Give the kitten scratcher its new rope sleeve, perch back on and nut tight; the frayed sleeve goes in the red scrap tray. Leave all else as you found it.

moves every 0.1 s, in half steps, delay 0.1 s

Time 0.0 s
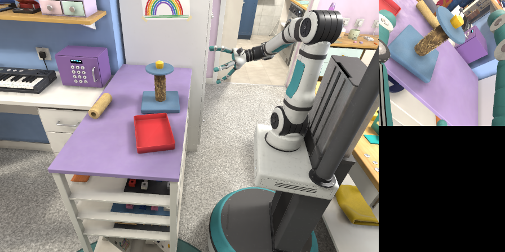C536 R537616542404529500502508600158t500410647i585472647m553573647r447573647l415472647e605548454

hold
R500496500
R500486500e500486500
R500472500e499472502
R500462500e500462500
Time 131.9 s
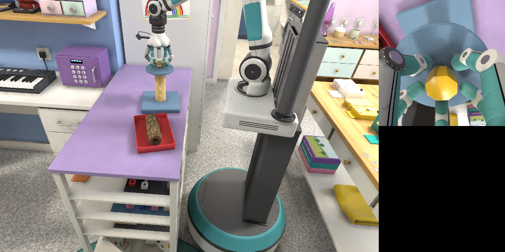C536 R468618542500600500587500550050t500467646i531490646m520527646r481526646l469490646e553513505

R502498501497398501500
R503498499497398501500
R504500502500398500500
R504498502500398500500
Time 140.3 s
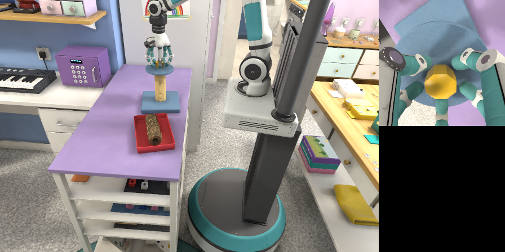C536 R468618542500600500474500596050t500467646i532490647m519527646r480527647l468489647e554513505

R502500501500398500500
R502498501500398500500
R502498501500398500500
R503498499500398500500
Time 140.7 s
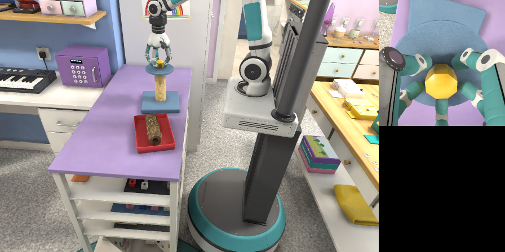C536 R468618542500600500413500550050t500467646i532490647m519527646r480527647l468489647e553513505

R503498499500400500500
R504498502500400500500
R504498502500398500500
R502498501500398500500
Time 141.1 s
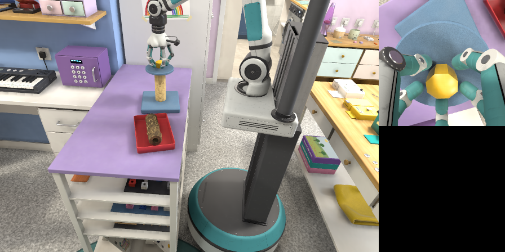C536 R468618542500600500403500475050t500467646i532490647m519527646r480527647l468489647e553513505

R502498501500398500500
R502500501500398500500
R502498501499398502500
R503498499499398502500
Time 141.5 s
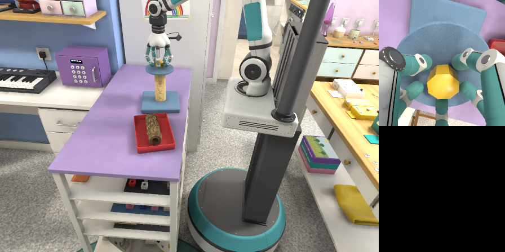C536 R468618542500600500449500414050t500467646i532490647m519527646r480527647l468489647e553513505

R504498500500400500500
R502498501500400500500
R502498501500398500500t500501500i498500500m499499500r502498500l502501500
R502500501500398500500t500504500i495501500m497496500r504495500l505502500
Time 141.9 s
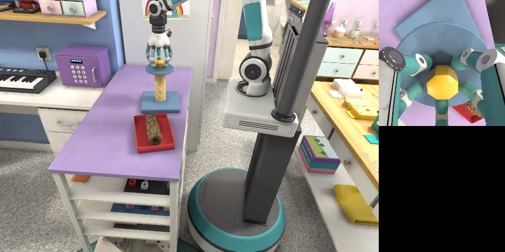C536 R468618542500600500524500403050t500467646i532490647m519527646r480527647l468489647e553513505

R502498501500404500500t500508500i492502500m495493500l508503500
R502498501500438500500t500509500i495501500m497496500r503495500l505502500
R504498502499478502500t500504500i495502500m497496500r503495500l505502500
R504498502499496502500t500499500i499500499m499499499r501498499l501500499
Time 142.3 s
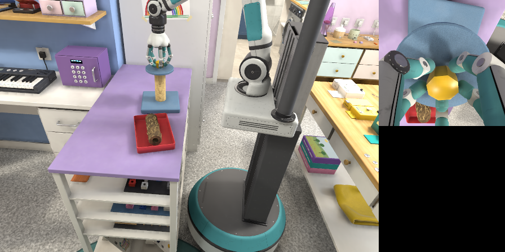C536 R468618542500600500579500438038t500474646i526492647m516522647r484523647l474492647e553513505

Rt500503498i493502497m495493497r505494496l507502497
R502500501500506500500t500510495i485505492m491486492r511487491l516505492
R502498501500540500500t500516492i477508487m486480487r515480486l523508487
R502496501500580500500t500511495i483507491m489485490r512485490l518506490
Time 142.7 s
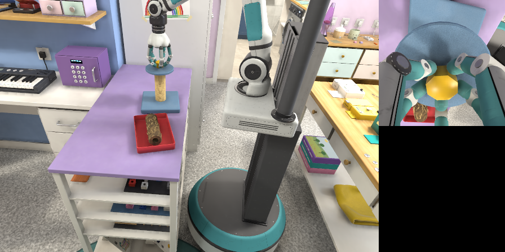C536 R469618542500600500579500438033t500476645i523492646m514520646r484520646l477493646e553513505

R502496501500598500500i483508490m488485490r511484490l518505490
R502496501500602500500t500512493i480509488m486482487r513482488l521505488
R502496501500604500500t500515492i477510486m484480485r515480486l524506486
R502496501500604500500r515479486
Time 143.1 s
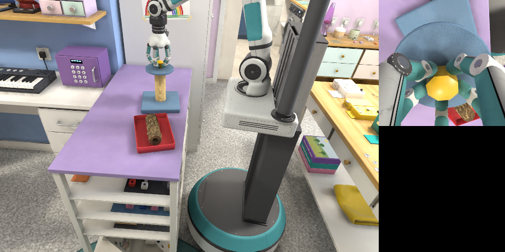C536 R469618542500600500522500402032t500477645i522491645m515519646r485520646l478493646e553513505

R502496501500602500500
R502496501500602500500r515480486
R502496501500604500500
R499496502500604500500
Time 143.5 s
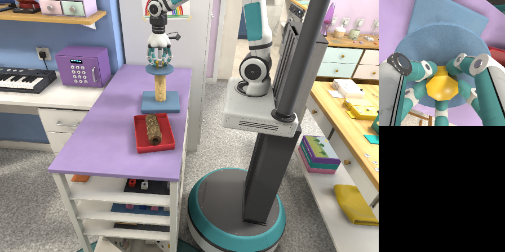C536 R469618542500600500446500416031t500477645i522491645m514519646r485519646l478493645e554513505

R499496502500602500500
R499494502500602500500
R499494502500602500500i477512485m483481485l524506486
R499496502500602500500
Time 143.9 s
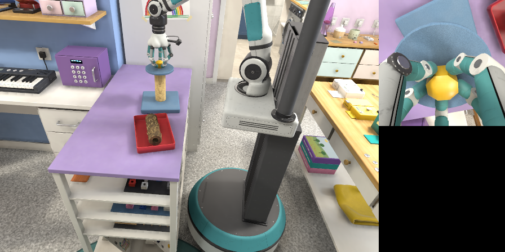C536 R469618542500600500402500479031t500477645i522491645m515519646r485519646l478493645e553513505

R499494502500604500500
R501494503500604500500
R501494503502602501500
R501494503502602501500
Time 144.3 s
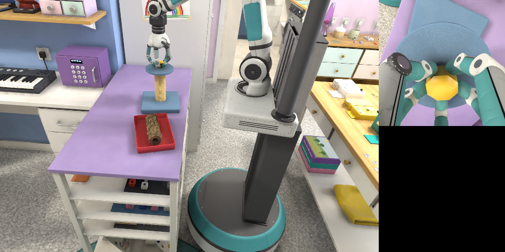C536 R469618542501600500416501555031t500477645i522491645m514519645r485519646l478493646e553513505

R501494503499602502500
R500494504499604502500
R500494504500604500500
R501494503502602501500
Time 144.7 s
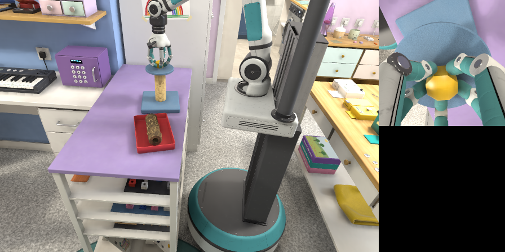C536 R469618542500600499480500598031t500477645i522491645m514519645r485519646l478493646e553513505

R501494503502602501500
R501494503500602500500
R501494503500604500500
R503494504500604500500
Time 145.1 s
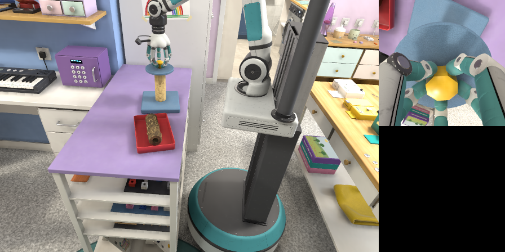C536 R469618542500600500563500578031t500477645i522492645m514519645r484519646l478493646e553513505

R503494504502602501500
R503494504502602501500
R503494504500602500500
R501494503500578500500t500508496i488506494m491490494r509490494l513503494
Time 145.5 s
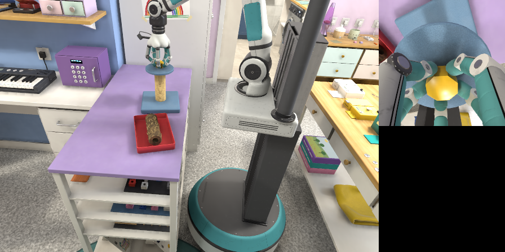C536 R468618542500600500598500520031t500477645i522492645m514519645r484519646l478493646e553513505

R501494503500534500500t500499500i499500500m500499500r500499500l501500500
Ri501500500m501500500r499500500l499500500
R504496502500496500500t500499500
R502496501502494501500i501500499m500500499r500500499l500500499
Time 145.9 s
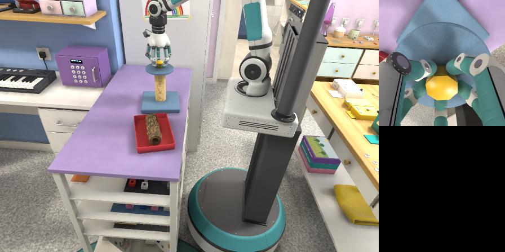C536 R468618542500600499599500485035t500475645i523491646m515521646r483521647l476492647e553513505

R502496501500494500500t500499499m500500499l500499499
R504498502500472500500t500495500i505499500m503504499r499503499l496498499
R504498502500434500500t500494501i506499501m504505500r498505500l493497500
R502498501500408500500t500494501i506499501r499506500
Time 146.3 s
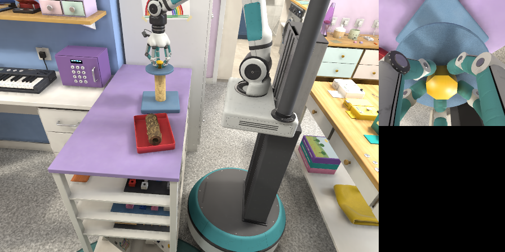C536 R468618542500600500600500497038t500474645i525491645m515522646r481522646l474491646e553513505

R502500501500400500500l497499501
R503500499500398500500t500498501m501501501r500502501
R503498499500398500500
R504498502500398500500r500499500
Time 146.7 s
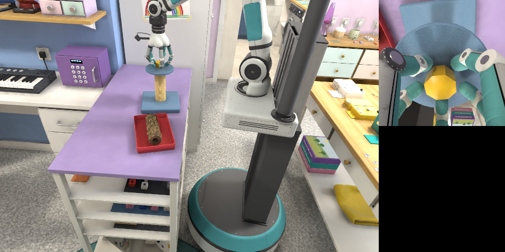C536 R468618542500600500576500565049t500468646i530490646m519526646r480527646l469490647e553513505

R504498502500398500500
R502498501500398500500
R502498501498398499500
R502498501498400499500i501500500
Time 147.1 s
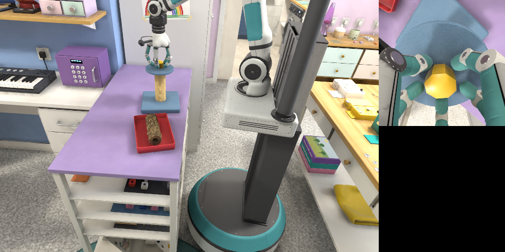C536 R468618542500600501508499600049t500467647i531490646m519527647r480526647l469490647e554513505

R502498501499400502500
R503498499499398502500
R504498500500398500500
R502500501500398500500
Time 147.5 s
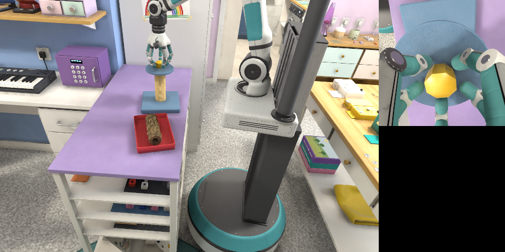C536 R468618542500600500436500577049t500467647i531490646m519527647r480526646l469490647e554513505

R502500501500398500500
R502498501500398500500
R502498501500400500500
R502498501500400500500
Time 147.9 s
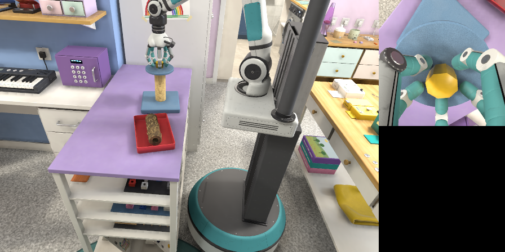C536 R468618542500600500400500499049t500467647i531490646m519527647r480526646l469490647e553513505

R504498502500398500500
R504498502500398500500
R502498501500398500500
R502498501499398502500
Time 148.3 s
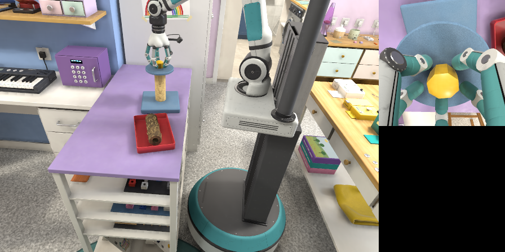C536 R469618542500600500423500436049t500467647i531490646m519527647r480526646l469490647e553513505

R503498499499398502500
R503498499500400500500
R502500501500400500500
R502500501500398500500
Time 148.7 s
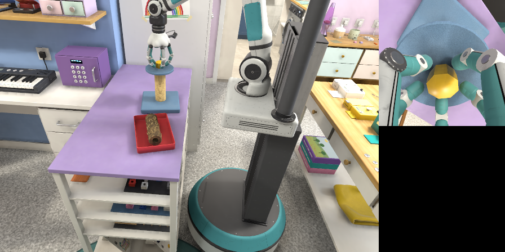C536 R468618542500600500490500401049t500467647i531490646m519527647r480526646l469490647e553513505

R504498502500398500500t500503500i498500500m499498500r502498500l502501500
R504498502499398502500t500505500i495501500m497496500r504496500l505502500
R502498501499408502500t500506500i492502500m497496500r505493500
R502498501500446500500t500506500i496501500m497496500r503496500l505502500
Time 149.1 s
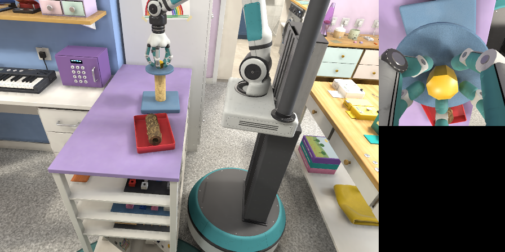C536 R468618542500600500563500422045t500470647i530490646m518525647r482525647l470490647e553513505

Rt500505500i496502500m497496500r503496500l505502500
Rt500502500r501499500l503501500
Rt500507496i490503496m493491495r508490495l510503495
R502498501500510500500t500514492i482506490m488483489r513482488l518506489
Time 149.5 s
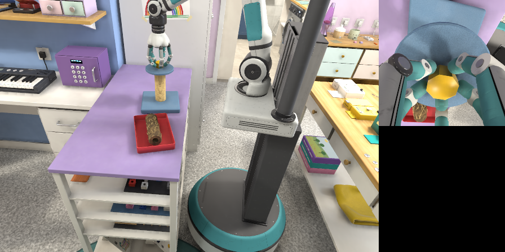C536 R468618542500600500580500440037t500475647i524492646m516522647r484522647l476492647e553513505

R502498501502548501500t500516491i480506488m486481487r515480486l521507488
R502496501502584501500t500517491i479507487m486480486r515479485l521507487
R502496501499600502500i479508487m485479485r515478485l521507487
R502496501499604502500t500517490i478508487r514478485
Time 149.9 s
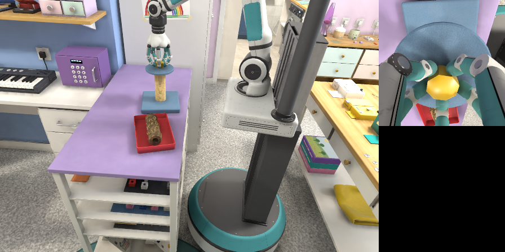C536 R468618542500600500555500416033t500476646i522492645m515520646r486520646l478493645e553513505

R502496501500604500500
R502494501500602500500
R502494501500602500500
R502494501500602500500
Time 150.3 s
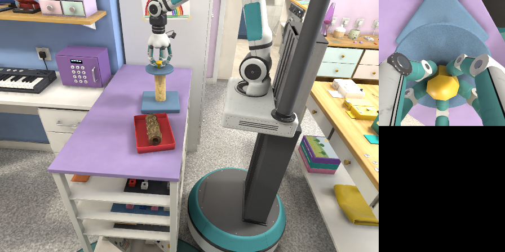C536 R469618542500600500479500402033t500476646i522492645m515520646r486520646l478493645e553513505

R502494501500602500500
R500494500500604500500
R499494502500604500500
R499494502502602501500
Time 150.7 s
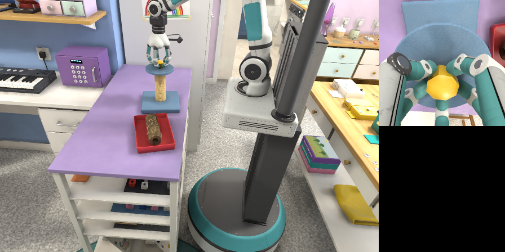C536 R469618542500600500411500455033t500476646i522492645m515520646r486520646l478492645e553513505

R501494503502602501500
R501494503500604500500i479510487r513478486l520507488
R499494502500604500500
R499494502500602500500
